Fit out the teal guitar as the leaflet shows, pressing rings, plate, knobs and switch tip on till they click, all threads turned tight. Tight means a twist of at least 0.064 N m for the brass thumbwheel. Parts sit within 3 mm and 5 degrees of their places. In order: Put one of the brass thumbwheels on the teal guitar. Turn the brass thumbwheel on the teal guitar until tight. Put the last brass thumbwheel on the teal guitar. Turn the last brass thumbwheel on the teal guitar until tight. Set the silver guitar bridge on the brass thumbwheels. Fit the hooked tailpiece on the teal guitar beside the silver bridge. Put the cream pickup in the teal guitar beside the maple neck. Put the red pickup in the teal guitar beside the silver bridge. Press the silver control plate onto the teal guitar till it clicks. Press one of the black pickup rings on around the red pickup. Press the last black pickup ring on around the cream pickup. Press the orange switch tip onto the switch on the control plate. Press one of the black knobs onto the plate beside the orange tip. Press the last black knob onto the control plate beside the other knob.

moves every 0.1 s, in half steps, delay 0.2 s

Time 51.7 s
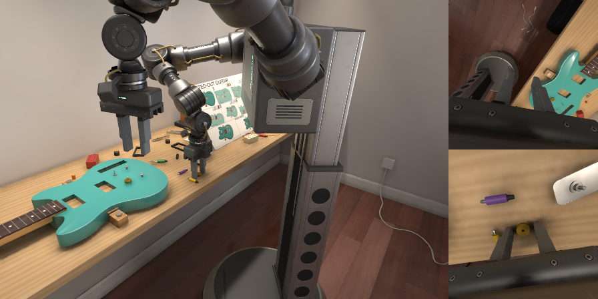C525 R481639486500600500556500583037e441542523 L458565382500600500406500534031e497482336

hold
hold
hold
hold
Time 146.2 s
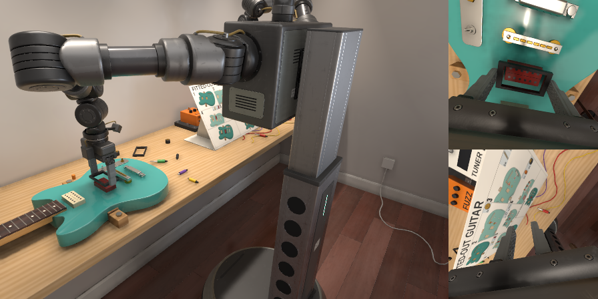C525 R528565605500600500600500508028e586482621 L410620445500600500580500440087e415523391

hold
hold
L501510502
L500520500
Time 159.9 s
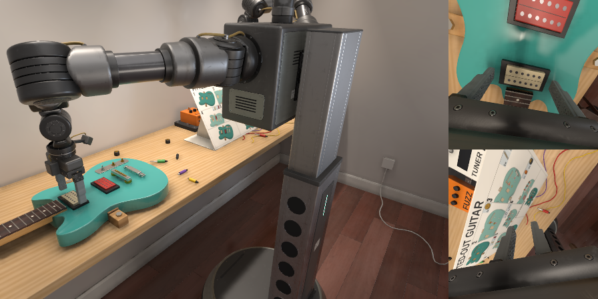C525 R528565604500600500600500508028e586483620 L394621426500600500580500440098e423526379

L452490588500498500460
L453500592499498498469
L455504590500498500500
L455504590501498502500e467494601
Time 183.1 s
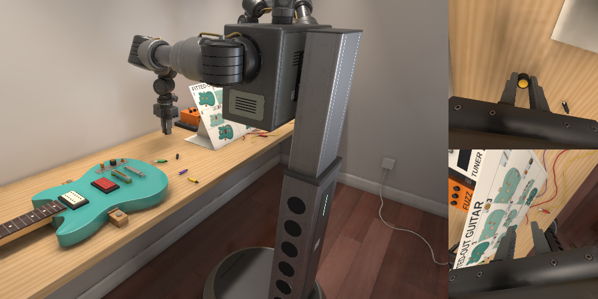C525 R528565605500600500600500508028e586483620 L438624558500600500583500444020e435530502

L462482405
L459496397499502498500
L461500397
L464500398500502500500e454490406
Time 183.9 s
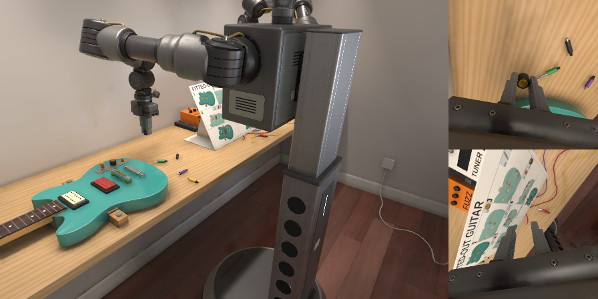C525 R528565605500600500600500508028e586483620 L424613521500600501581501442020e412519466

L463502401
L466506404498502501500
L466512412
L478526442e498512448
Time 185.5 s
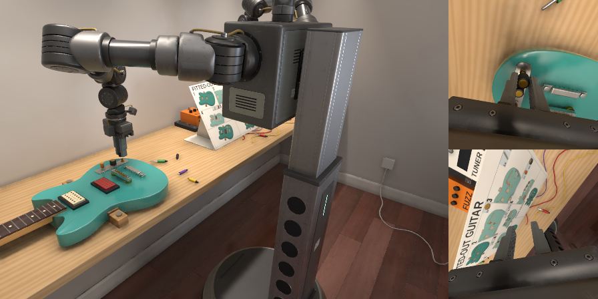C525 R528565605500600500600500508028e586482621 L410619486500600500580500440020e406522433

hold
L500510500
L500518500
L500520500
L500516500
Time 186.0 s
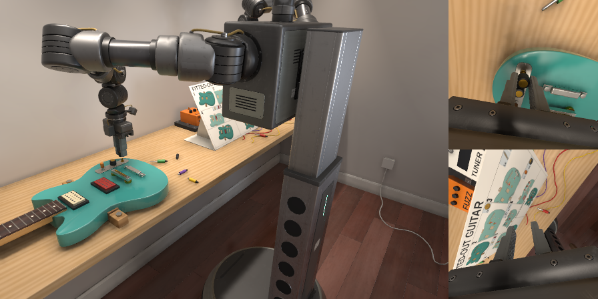C525 R528565605500600500600500508028e586482621 L410620486500600500580500440020e406523433

L500514500
L500512500
hold
hold
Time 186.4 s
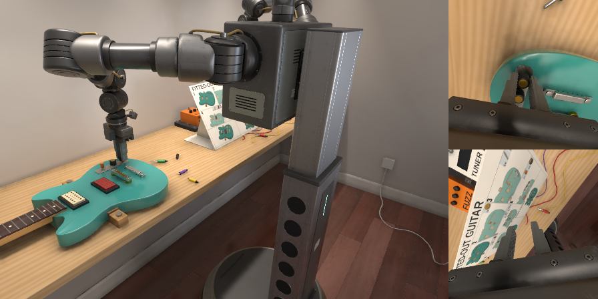C525 R528565605500600500600500508028e586482621 L410624486500600500580500440020e405525434

hold
L500510500
L500518500
L500524500
L500530500
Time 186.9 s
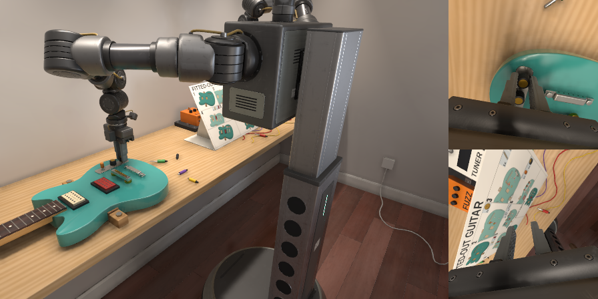C525 R528565604500600500600500508028e586482621 L410624486500600500580500440020e405526434

hold
hold
hold
hold
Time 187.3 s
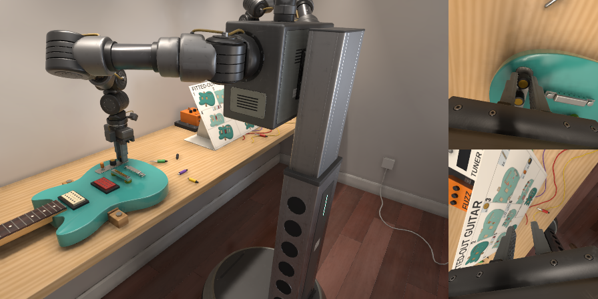C525 R528565604499600500600501509028e586482621 L410625486499600500580500440021e405526434

L499518498
L499508498
L500502500
L500498500
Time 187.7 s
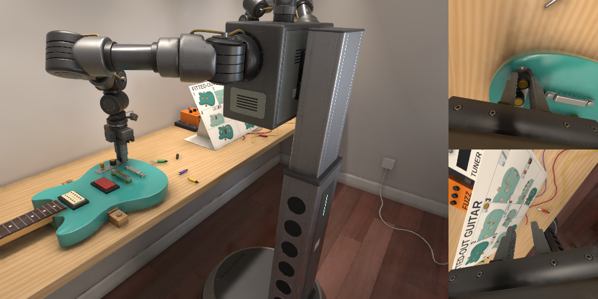C525 R528565604499600500600501508028e586482621 L410625486500600500580500440020e405526434

L500496500
hold
hold
L500496500500500500510
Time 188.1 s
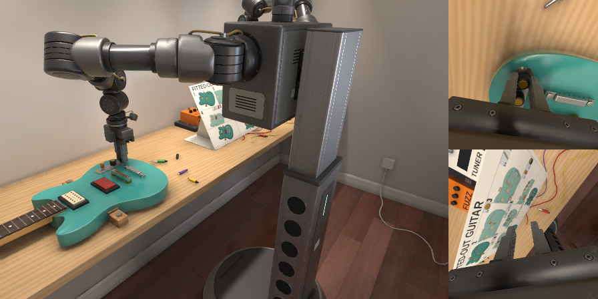C525 R528565605500600500600500508028e586482621 L410625486500600500580500440020e405526434

L500496500500500500509
hold
hold
L500490500
L502468499
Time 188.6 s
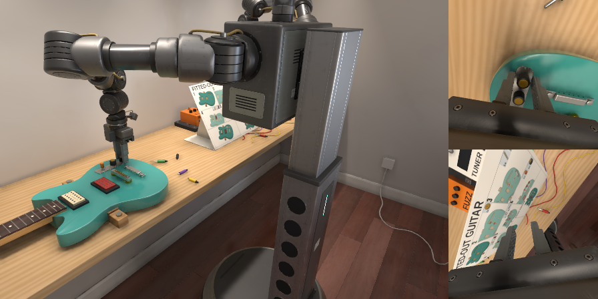C525 R528565605500600500600500508028e586482621 L410624486500600500580500440029e405526434

L508442500500500500540
L520418498500500500540e503444491
L537408497500500500540e506436492
L557410495500500500538e510424497
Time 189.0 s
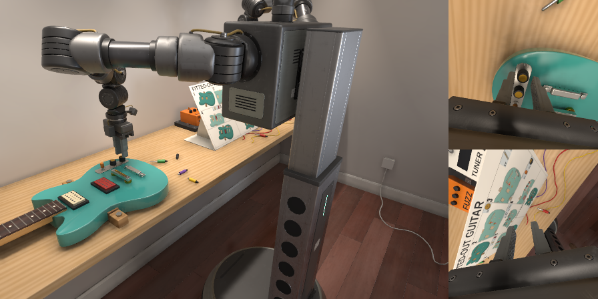C525 R527565605500600500600500508028e586482621 L411618486500600500580500440029e406522432

L569418493e513426502
L572422494e514432504
L563436495e518432511
L549452497e516440512
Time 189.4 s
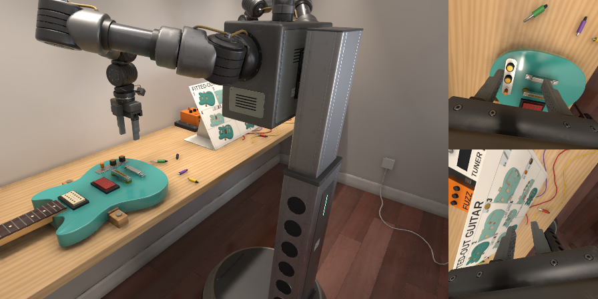C525 R528565605500600500600500508028e586482621 L422599485499600501580501440069e407507431

L530474497e511466507
L514490498
hold
hold
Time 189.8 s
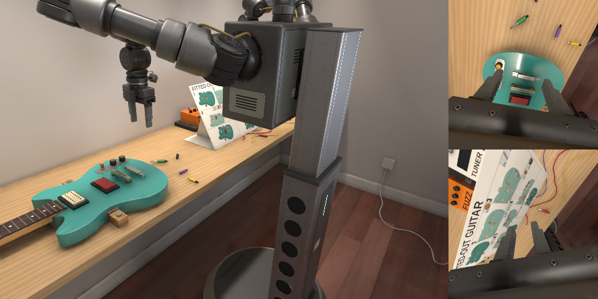C525 R528565605500600500600500508028e586482621 L432588485499600500580501440070e411495433

hold
hold
hold
hold
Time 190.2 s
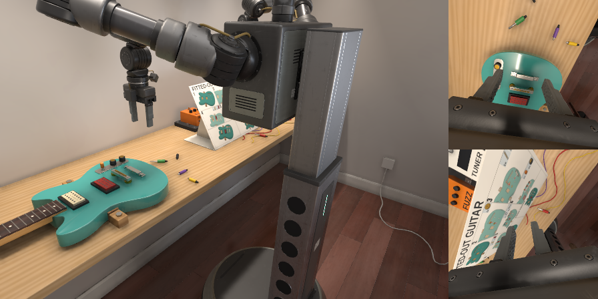C525 R528565604500600500600500508028e586482621 L433588484500600500580500440070e411495433

hold
hold
hold
hold
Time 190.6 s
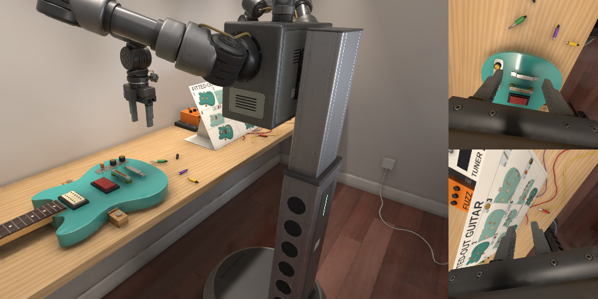C525 R528565605500600500600500508028e586482621 L433588484500600500580500440070e411495433

hold
hold
hold
hold
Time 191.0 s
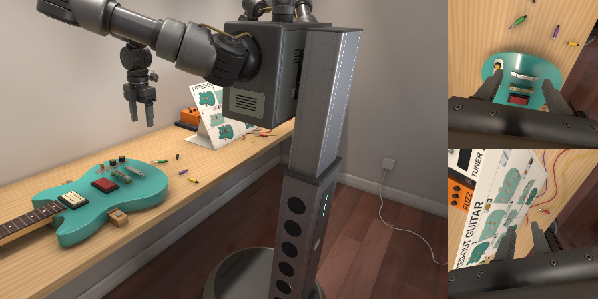C525 R528565605500600500600500508028e586482621 L433588484500600500580500440070e411495433

done
